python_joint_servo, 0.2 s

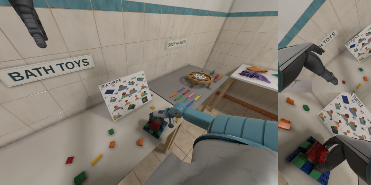R joints -28 49 14 115 51 -47 -4, 338 -406 44, 0 0 -100, 97 23 0, 74, tips 15 3 124, 24 92 125, 7 92 125. L joints 122 -5 -57 62 64 -114 59, 472 -32 599, 0 0 -100, -100 0 0, 96, tips 15 12 123, 21 -106 124, 4 -106 125. Torso joints 386. Base. Camera 110 -55 635, 61 -50 -62, -63 -77 0
right.servo_j([-0.494, 0.853, 0.236, 2.002, 0.891, -0.818, -0.075])
right.gripper.move(0.074)
right.move_thumb(0.015, 0.003, 0.124)
right.move_index(0.024, 0.092, 0.125)
right.move_middle(0.007, 0.092, 0.125)
left.servo_j([2.124, -0.083, -0.998, 1.087, 1.119, -1.989, 1.024])
left.gripper.move(0.096)
left.move_thumb(0.015, 0.012, 0.123)
left.move_index(0.021, -0.106, 0.124)
left.move_middle(0.004, -0.106, 0.125)
torso.move(0.386)
base.move(0.000, 0.000, 0.000)

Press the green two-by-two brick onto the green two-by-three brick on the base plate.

right.servo_j([-0.511, 0.867, 0.269, 2.036, 0.901, -0.842, -0.056])
right.gripper.move(0.056)
right.move_thumb(0.015, 0.015, 0.124)
right.move_index(0.024, 0.082, 0.125)
right.move_middle(0.007, 0.080, 0.125)
left.servo_j([2.123, -0.082, -0.998, 1.089, 1.119, -1.989, 1.025])
